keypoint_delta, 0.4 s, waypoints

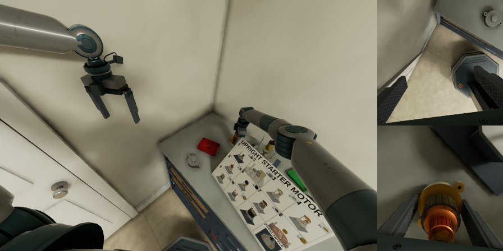R 345 711 595, 0 100 0, -23 0 -97, 77. L -274 322 397, 0 100 0, 98 0 -21, 128. Base. Camera 1611, 0 68 73, 100 0 0

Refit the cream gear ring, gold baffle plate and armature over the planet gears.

R523339477497501491502501509 L499500498500500501500500501 B500500500
